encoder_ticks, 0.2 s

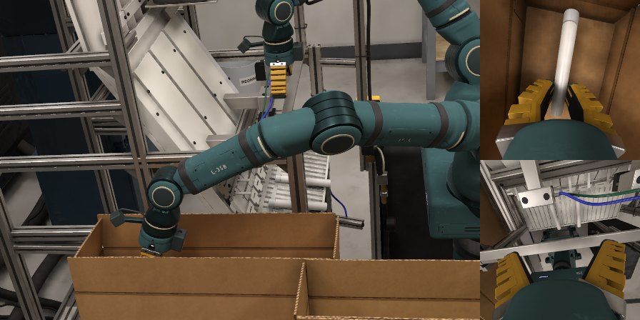R joints -11 26 14 100 -27 66 38, 510 -58 1098, 0 0 -100, 0 -100 0, 87. L joints 22 57 11 55 -37 45 -1, 751 398 916, 34 9 -93, 0 -100 -9, 19. Torso joints 95. Camera 267 1509 1829, 20 -84 -50, -98 -16 -12
1920,2343,2210,3186,1743,2799,2481,87,2293,2699,2172,2678,1626,2562,2039,19,95

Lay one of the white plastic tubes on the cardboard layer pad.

1920,2343,2210,3186,1743,2799,2481,87,2296,2712,2168,2676,1623,2549,2041,14,95
